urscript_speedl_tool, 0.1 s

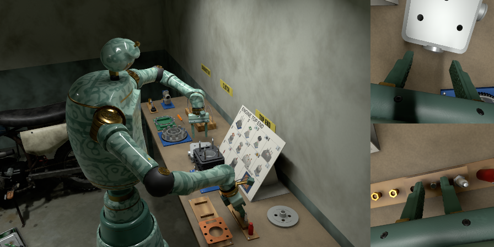R 167 930 1050, 36 93 10, 28 -1 -96, 26. L 27 897 1637, 2 96 -26, -100 1 -3, 58. Base. Camera 976, -3 45 89, 100 6 0

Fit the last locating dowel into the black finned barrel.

speedl(in_tool([-0.008, 0.003, 0.027, 0.00, 0.00, 0.00]), a=5) # right
rq_move(195) # right
speedl(in_tool([0.000, 0.000, 0.000, 0.00, 0.00, 0.00]), a=5) # left
rq_move(121) # left
set_base([0.000, 0.000, 0.00])
